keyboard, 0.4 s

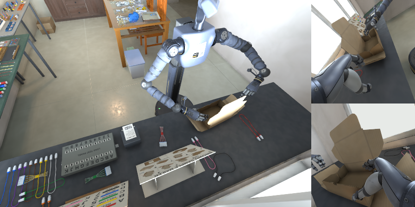R 399 941 621, 86 41 31, 45 -29 -84, 90, tips 15 -9 124, 21 95 126, 5 96 126, -8 96 121, -28 92 108. L 765 895 778, -13 98 -13, 70 18 69, 63, tips 15 -8 124, 23 -86 125, 6 -86 125, -10 -40 66, -21 -39 59. Base. Camera 1012, 2 80 60, 100 -2 0

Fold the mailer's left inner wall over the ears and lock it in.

R> x1 L> d1 f72 w2 k9 q1 j9 x7 thumb 0 -5 0 index 0 2 0 middle 0 3 0
